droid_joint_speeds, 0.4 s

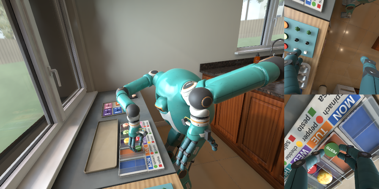R joints 107 11 -74 81 81 -89 59, 401 160 45, 1 2 -100, 83 56 2, 32, tips 0 -26 146, 12 26 147, -12 22 146. L joints 90 143 -73 130 -66 78 -168, 252 483 192, -1 2 -100, -100 -5 1, 126, tips 0 83 141, 12 -82 142, -12 -82 142. Torso joints 410. Base. Camera 558 800 604, -30 -89 -34, -93 35 -9

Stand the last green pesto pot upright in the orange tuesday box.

[0.00, 0.00, 0.00, 0.00, 0.00, 0.00, 0.00, 0.75, 0.000, -0.013, 0.003, 0.000, 0.015, 0.003, 0.000, 0.007, 0.001, 0.00, 0.00, 0.00, 0.00, 0.00, 0.00, 0.00, 0.00, 0.000, 0.000, 0.000, 0.000, 0.000, 0.000, 0.000, 0.000, 0.000, 0.000, 0.000, 0.000, 0.000]
